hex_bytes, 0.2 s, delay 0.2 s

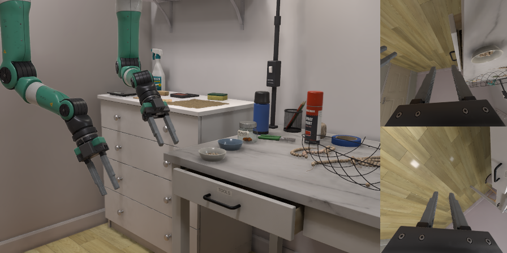R -219 379 1004, 44 85 -29, 89 -46 0, 28. L -66 279 1143, 38 69 -61, 85 0 53, 40. Base. Camera 1030, 0 20 98, 100 0 0

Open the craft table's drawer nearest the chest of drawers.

800800800800800800A658008008008008008008098D87268FC
